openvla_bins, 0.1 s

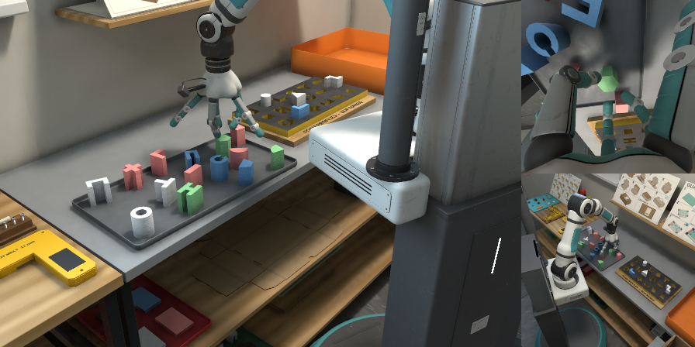R -96 -114 1347, 2 88 48, 29 -47 83, 45, tips 0 -30 146, 113 -36 129, 18 25 147, -18 24 147, -111 -36 131. Base. Camera 1410, -2 -88 -48

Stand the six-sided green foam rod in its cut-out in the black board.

128 130 129 128 128 128 72 128 128 128 128 128 128 128 128 128 128 128 128 128 128 128 128 128 128
